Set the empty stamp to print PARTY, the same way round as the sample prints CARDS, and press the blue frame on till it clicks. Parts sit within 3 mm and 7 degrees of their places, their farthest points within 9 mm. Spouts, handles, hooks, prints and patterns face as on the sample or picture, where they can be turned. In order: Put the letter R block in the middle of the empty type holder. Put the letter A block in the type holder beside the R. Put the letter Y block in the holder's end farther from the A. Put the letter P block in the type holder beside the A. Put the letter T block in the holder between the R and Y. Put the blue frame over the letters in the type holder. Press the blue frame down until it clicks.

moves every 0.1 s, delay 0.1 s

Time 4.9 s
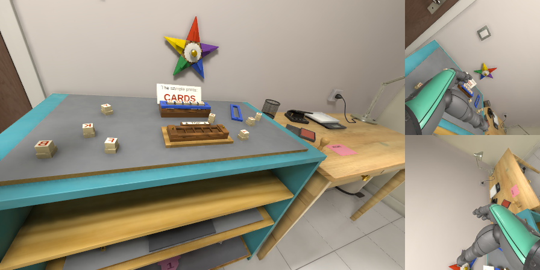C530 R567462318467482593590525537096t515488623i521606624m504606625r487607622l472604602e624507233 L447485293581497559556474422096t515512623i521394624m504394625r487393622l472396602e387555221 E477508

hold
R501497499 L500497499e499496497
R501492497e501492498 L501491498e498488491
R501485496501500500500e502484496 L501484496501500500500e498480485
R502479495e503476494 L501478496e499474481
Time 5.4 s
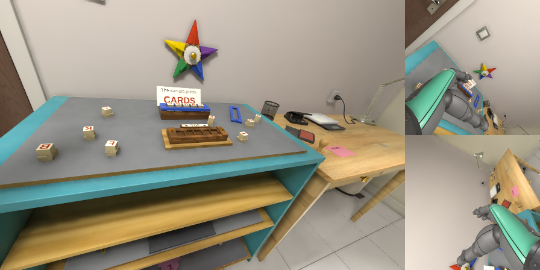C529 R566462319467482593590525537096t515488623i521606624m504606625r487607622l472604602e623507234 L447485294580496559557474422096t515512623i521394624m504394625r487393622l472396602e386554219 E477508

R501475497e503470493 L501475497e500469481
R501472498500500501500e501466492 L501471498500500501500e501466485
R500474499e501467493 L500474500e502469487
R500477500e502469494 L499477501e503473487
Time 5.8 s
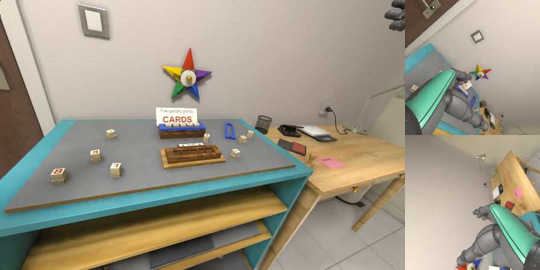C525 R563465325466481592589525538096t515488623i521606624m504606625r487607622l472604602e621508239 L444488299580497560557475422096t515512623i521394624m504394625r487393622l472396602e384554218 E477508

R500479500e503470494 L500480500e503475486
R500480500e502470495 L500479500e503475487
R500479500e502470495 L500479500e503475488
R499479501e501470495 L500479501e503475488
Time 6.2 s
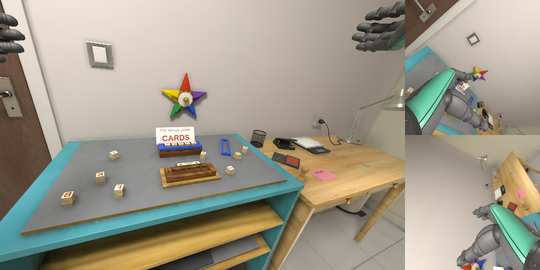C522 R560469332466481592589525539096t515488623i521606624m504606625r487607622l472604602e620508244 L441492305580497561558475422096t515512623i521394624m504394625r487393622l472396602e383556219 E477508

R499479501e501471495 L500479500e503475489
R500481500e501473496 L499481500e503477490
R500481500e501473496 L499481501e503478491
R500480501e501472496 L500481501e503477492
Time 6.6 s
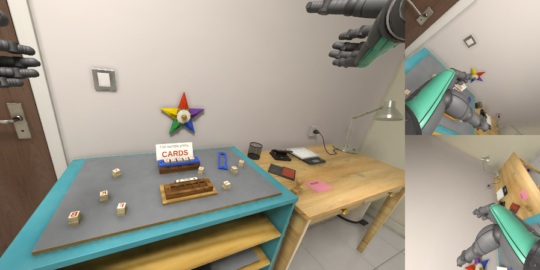C519 R557472338465481592589525539096t515488623i521606624m504606625r487607622l472604602e618508248 L438496311579497561558475423096t515512623i521394624m504394625r487393622l472396602e382558220 E477508

R499480501e501472496 L500481501e503477491
R499481501e501472497 L500481501e503476492
R499481501e500472497 L499480501e503476492
R500481502499500499500e500473498 L499481501e503476493
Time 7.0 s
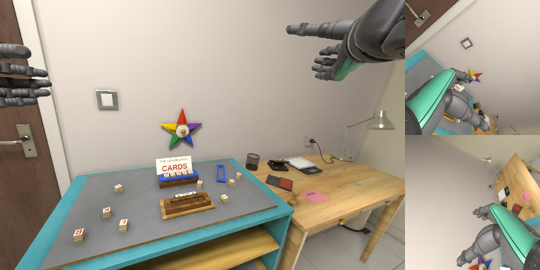C517 R554475344465481592588525539096t515488623i521606624m504606625r487607622l472604602e616508253 L435499316579497561559475423096t515512623i521394624m504394625r487393622l472396602e382559221 E477508

R499485502e501475499 L499486502499500499500e503479491
R499490502e502480500 L499491502e502483491
R499496502e501489501 L499496502e501490494
hold
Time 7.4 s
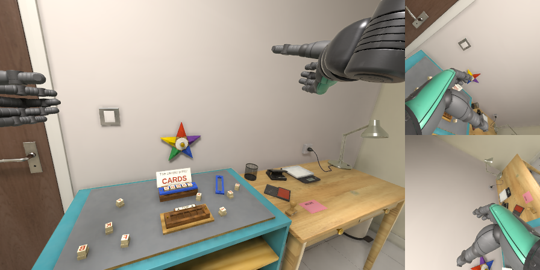C515 R552480349464482592589525539096t515488623i521606624m504606625r487607622l472604602e614508257 L433503321579496561558474423096t515512623i521394624m504394625r487393622l472396602e381561222 E477508

hold
R500499501 L500499500
hold
hold
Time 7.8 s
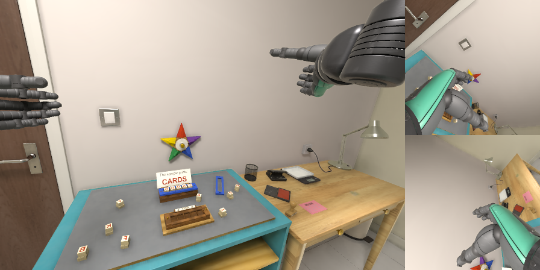C515 R552480349464482592589525539096t515488623i521606624m504606625r487607622l472604602e615508257 L433504321579496561559474423096t515512623i521394624m504394625r487393622l472396602e381561221 E477508

L500498499 B503495499
B509486498
R502500502 B517474497
B524464496
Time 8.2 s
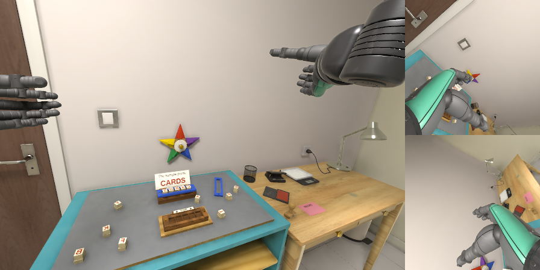C514 R552479349464482592589524539096t515488623i521606624m504606625r487607622l472604602e616508259 L433503321579496561559474423096t515512623i521394624m504394625r487393622l472396602e382561223 E477508

B530455494
B533450493
B534448493
B533449493
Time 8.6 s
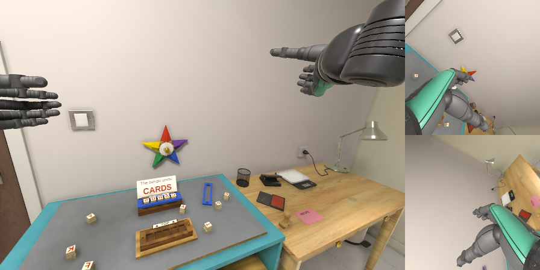C515 R552480349464482592589525539096t515488623i521606624m504606625r487607622l472604602e614508256 L433503321579497561559474423096t515512623i521394624m504394625r487393622l472396602e381561221 E477508

B531452494
B527458495
B522467496
B515478497
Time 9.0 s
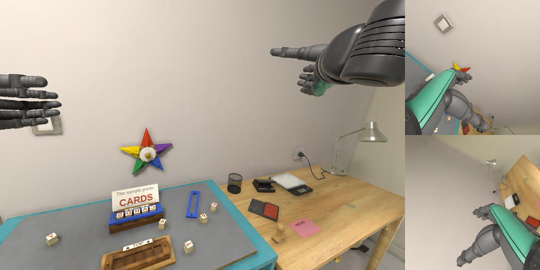C515 R552480349464482592589525539096t515488623i521606624m504606625r487607622l472604602e614508256 L433503321579497561559474423096t515512623i521394624m504394625r487393622l472396602e380561220 E477508

B507490498
hold
hold
R498498496500500500500
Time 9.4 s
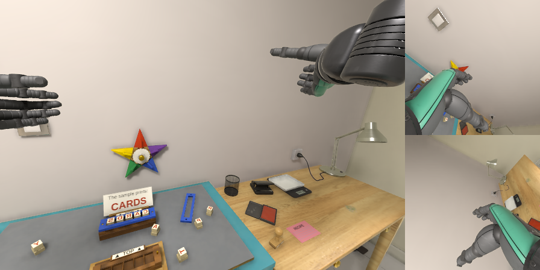C515 R552479349464482592589524540096t515488623i521606624m504606625r487607622l472604602e615508257 L433503321579496561559474423096t515512623i521394624m504394625r487393622l472396602e381561222 E477508

hold
hold
hold
hold
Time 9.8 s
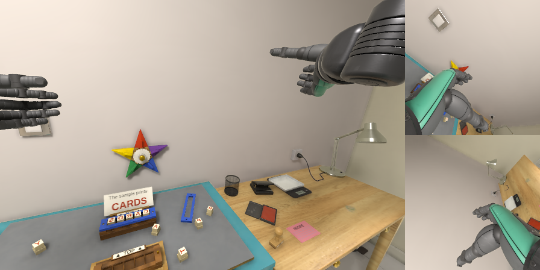C515 R552480349464482592588525539096t515488623i521606624m504606625r487607622l472604602e614508256 L433503321579497561559474423096t515512623i521394624m504394625r487393622l472396602e381561221 E477508

hold
E505506
E524527
E552557
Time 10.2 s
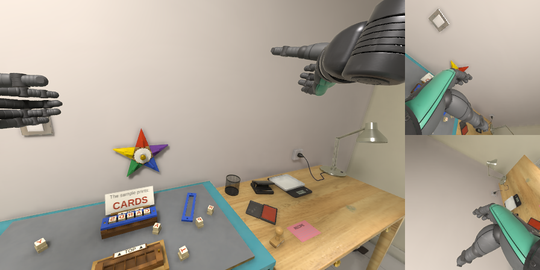C516 R555479348466482592589525537096t515488623i521606624m504606625r487607622l472604602e615507254 L436503322580496559557474422096t515512623i521394624m504394625r487393622l472396602e381560224 E478510

E576584
E586595
E575583
L500500500 E548554
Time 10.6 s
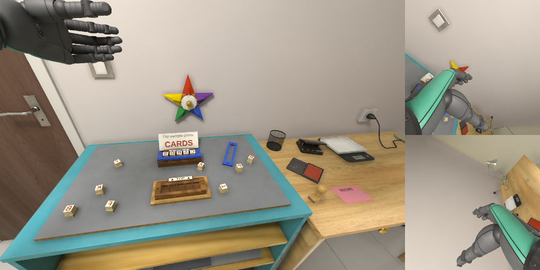C537 R590471326498482598597525507096t515488623i521606624m504606625r487607622l472604602e617500218 L469495340595496531529474408096t515512623i521394624m504394625r487393622l472396602e385553264 E497530

hold
hold
hold
hold
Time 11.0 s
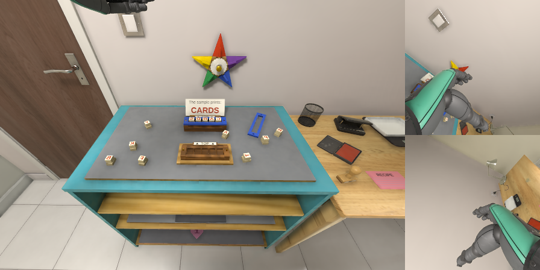C543 R598470319506482598597525499096t515488623i521606624m504606625r487607622l472604602e616498209 L478493343597496523521474406096t515512623i521394624m504394625r487393622l472396602e389551274 E501536

hold
R500500500
B501500500
B507500500
B516500500
B525500500
B528500500
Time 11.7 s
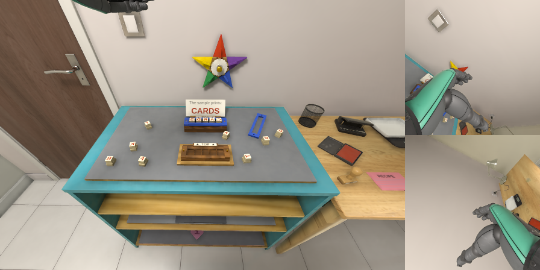C542 R598469319506482598597525499096t515488623i521606624m504606625r487607622l472604602e616498212 L478493343597496523521474406096t515512623i521394624m504394625r487393622l472396602e389551277 E501536

B525500500
B517500500
hold
hold
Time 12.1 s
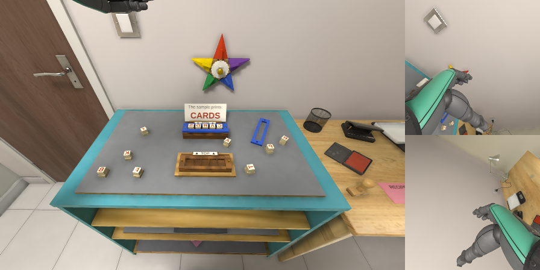C543 R598470320506483598597525499096t515488623i521606624m504606625r487607622l472604602e616497208 L478494343597497523521473406096t515512623i521394624m504394625r487393622l472396602e389551273 E501536

hold
hold
hold
hold
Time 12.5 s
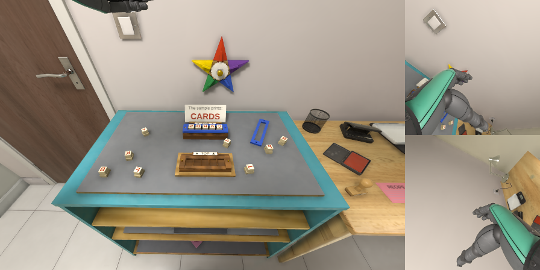C543 R598470319506482598597525499096t515488623i521606624m504606625r487607622l472604602e616498210 L478493343597496523521474406096t515512623i521394624m504394625r487393622l472396602e389551275 E501536

hold
hold
hold
hold
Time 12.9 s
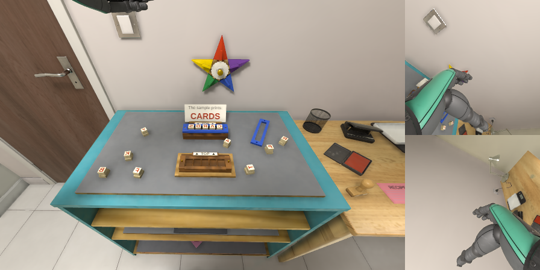C543 R598470319506482598597525499096t515488623i521606624m504606625r487607622l472604602e616498209 L478493343597496523521474406096t515512623i521394624m504394625r487393622l472396602e389551274 E501536

hold
Li499500500m500504500
Li498500500m500524497r500516501l500505502
Li496500500m501550480r500543492l502529507
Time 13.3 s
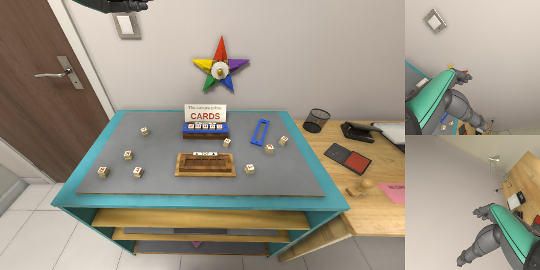C543 R598470319506482598597525499096t515488623i521606624m504606625r487607622l472604602e616498209 L478493343597496523521474406096t515512623i521394624m504397625r487394622l472396602e389551274 E501536

Li495500500m502554456r502562465l506558491
Lm502533457r503547448l507558463
Lm501512475l505531455
Lm500503493r501503481l501507471
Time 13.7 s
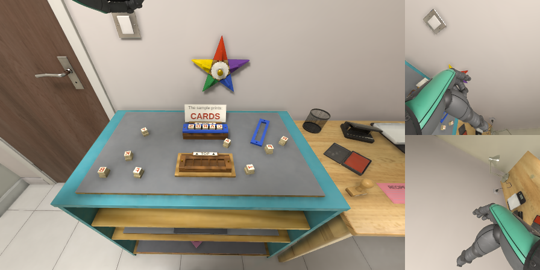C543 R598470319506482598597525499096t515488623i521606624m504606625r487607622l472604602e616498209 L478493343597496523521474406072t515512623i515396624m506455581r490460579l479461582e389551274 E501536

Lm500501495l500499488
Lr500499496l500500495
Ri499500500m500496500 Ll500499497
Ri497500500m500476497r500484501l500495502 Lr500500498l500500498
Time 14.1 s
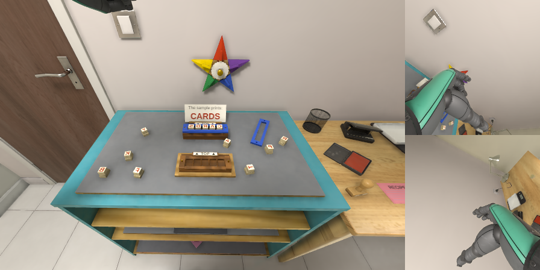C543 R598470319506482598597525499096t515488623i521606624m504606625r487607622l472604602e616498209 L478493343597496523521474406071t515512623i515396624m506456575r490460568l479461561e389551274 E501536

Ri496500500m501450480r500456492l502471507 Lr500500499
Ri495500500m502446456r502438465l506442491
Rm502467457r503453448l507442463
Rm501488475r502480458l505469455
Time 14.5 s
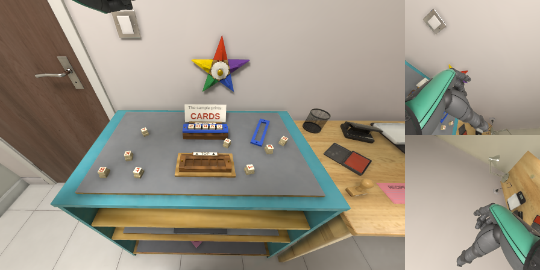C543 R598470319506482598597525499074t515488623i516605624m505549593r489549600l476556603e616498209 L478493343597496523521474406071t515512623i515396624m506456575r490460566l479461560e389551274 E501536

Rr501497481l501493471
Rm500499495l500501488
Rr500500498
R500501500t500504501i500491502r500501496l500501496 L499501500t500496501i500504501
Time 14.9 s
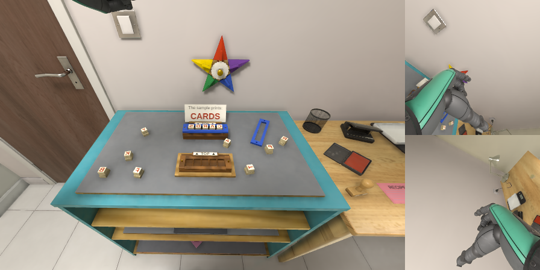C543 R598470319506482598597525499072t515488623i515605624m506544576r490539570l479539562e616498209 L478493343597496523521474406071t515512623i515396624m506456575r490460566l479461560e389551274 E501536

R499505502498499500500t500509502i500485502r500501497 L497505502500500502500t500491501i500509501
R499511504496497499500t500511501i500484501l500500499 L494512505500500505500t500488501i500512500
R498521507493494498500t500513500i500489500 L490522509500499509500t500487500
R497530511491491498500t500510500i500489500 L486531512500498512500t500488500i500503498
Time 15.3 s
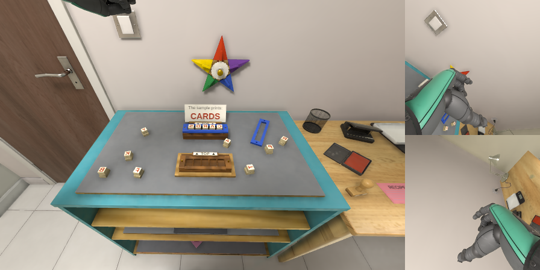C543 R597473321503486599597524501053t515498625i515589626m506544575r490540566l478539560e618501210 L476497344597501523523475406054t515501624i515410627m506456575r490460566l479461560e387551272 E501536

R496539514488489497500t500511500i500489500 L482540516499498515500t500488500i500505499
R496544516486488496500t500512500i500496500 L480545517499498516500t500487500i500511500
R496546517486488495500t500510500i500496500e506515500 L480547517499498517500t500495500i500509500
R495547517486488495500t500504500i501492499m500500499r500500499e502507499 L480547517498497517500t501487499i501513499m500500498r500500498l500499499
